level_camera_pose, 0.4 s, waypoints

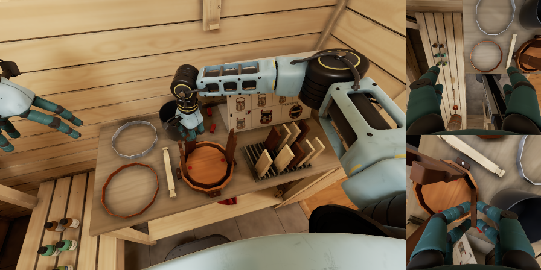R -44 493 357, -1 100 1, -71 -2 71, 5, tips 19 -10 130, 19 11 131, -19 11 130, -19 -9 130. L -355 309 225, 0 100 0, 96 0 26, 112, tips 19 66 131, 19 -66 131, -19 -66 131, -19 66 131. Base. Head -15 54. Camera 1462, 0 81 58, 100 0 0
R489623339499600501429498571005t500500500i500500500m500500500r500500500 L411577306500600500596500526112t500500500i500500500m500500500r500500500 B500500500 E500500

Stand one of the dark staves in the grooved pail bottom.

R489625339499600501430499571000t500503499i500494498m500494498r500506498 B500499500
